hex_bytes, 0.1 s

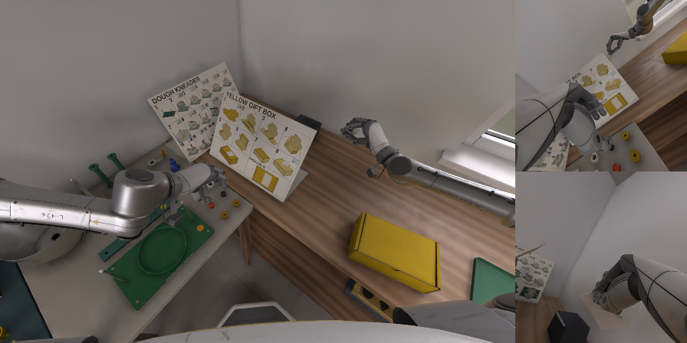R 320 487 577, -43 53 73, -9 -83 55, 0, tips 18 47 133, 25 56 136, 5 59 134, -11 57 130. L -126 511 334, 17 97 19, -63 26 -73, 40, tips 14 -22 134, 25 -78 136, 6 -79 135, -11 -79 131. Base. Camera 702, 0 78 63, 100 0 0

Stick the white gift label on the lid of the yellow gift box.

800800800800800800FFF8007D981A80381881A80080080080081080C7FB7FE8038008008009E1800800800800800800800800800800800800800800800
